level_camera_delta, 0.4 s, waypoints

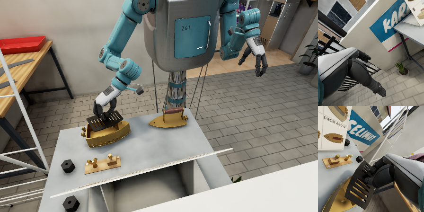R -228 480 502, -21 97 -7, -77 -21 -61, 3, tips 15 36 124, 21 54 125, 4 55 125. L 428 377 720, 0 100 0, -37 0 93, 96, tips 15 12 123, 21 -106 124, 4 -106 125. Base. Camera 618, -1 65 76, 100 1 0

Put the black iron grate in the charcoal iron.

R474518506490541501497t502515494i499490495m500495498 L500500500 B500500500
